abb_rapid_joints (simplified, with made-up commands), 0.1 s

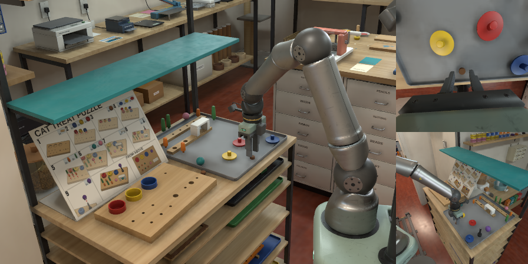R joints 9 17 -35 120 13 47 -27, 359 -265 38, 0 0 -100, -42 -91 0, 34. Torso joints 438. Base. Camera 192 1165 832, 22 -87 -44, -97 -22 -5
MoveAbsJ [9.2,17.3,-34.9,119.8,13.4,46.8,-27.4], v10, fine, tool0;
g_MoveTo 34.0;
Set_torso [437.9];
Set_base [0.0,0.0,0.0];

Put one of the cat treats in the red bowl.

MoveAbsJ [9.5,18.2,-34.6,120.2,14.0,45.8,-27.9], v40, fine, tool0;
Set_base [0.0,-0.1,0.0];
